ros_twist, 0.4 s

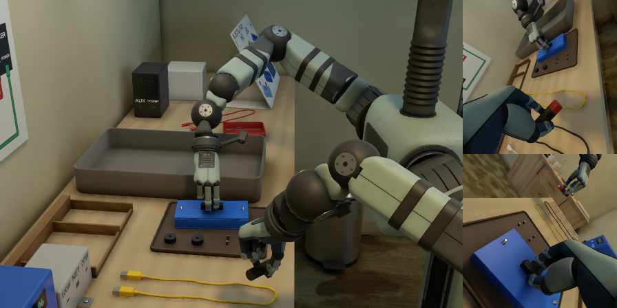R 458 -61 46, 0 0 -100, 3 100 0, 7, tips 12 28 104, 20 48 105, 5 48 105, -9 36 47. L 380 267 111, 0 0 -100, -64 77 0, 5, tips 12 -27 104, 13 -52 105, 5 -38 53, -8 -37 47. Base. Camera 470 987 630, -5 -91 -40, -100 5 1

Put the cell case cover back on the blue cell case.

right_twist: {linear: {x: 0.002, y: 0.001, z: 0.005}, angular: {x: 0.00, y: 0.00, z: 0.00}}
right_gripper: {position: 0.011}
right_thumb: {thumb_x: -0.002, thumb_y: -0.038, thumb_z: 0.011}
right_index: {index_x: 0.004, index_y: 0.020, index_z: 0.005}
right_middle: {middle_x: 0.001, middle_y: 0.020, middle_z: 0.007}
right_ring: {ring_x: 0.000, ring_y: 0.000, ring_z: 0.000}
left_twist: {linear: {x: 0.000, y: 0.000, z: 0.000}, angular: {x: 0.00, y: 0.00, z: 0.00}}
left_gripper: {position: 0.000}
left_thumb: {thumb_x: 0.000, thumb_y: 0.000, thumb_z: 0.000}
left_index: {index_x: 0.000, index_y: 0.000, index_z: 0.000}
left_middle: {middle_x: 0.000, middle_y: 0.000, middle_z: 0.000}
left_ring: {ring_x: 0.000, ring_y: 0.000, ring_z: 0.000}
cmd_vel: {linear: {x: 0.000, y: 0.000}, angular: {z: 0.000}}
